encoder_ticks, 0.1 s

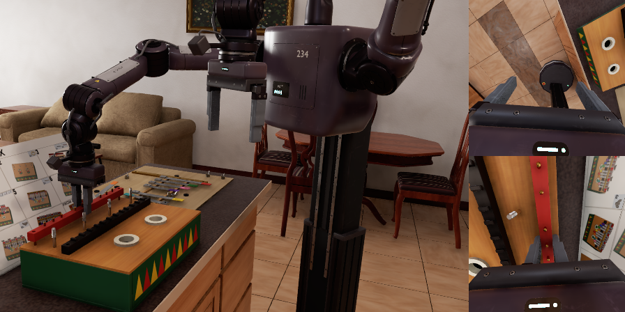R joints 89 32 -115 62 -68 11 89, 590 -278 130, -1 -1 -100, 54 -84 0, 19. L joints 143 32 -131 104 -72 40 152, 477 186 411, 0 0 -100, 0 -100 0, 110. Torso joints 920. Base. Camera 961 778 548, -62 -75 -24, -78 63 5
3064,2413,745,2750,1277,2169,3065,19,3679,2410,556,3230,1229,2502,3779,110,920,0,0,2048

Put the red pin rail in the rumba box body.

3053,2407,744,2739,1285,2168,3062,0,3678,2409,556,3229,1229,2502,3779,110,920,0,0,2048
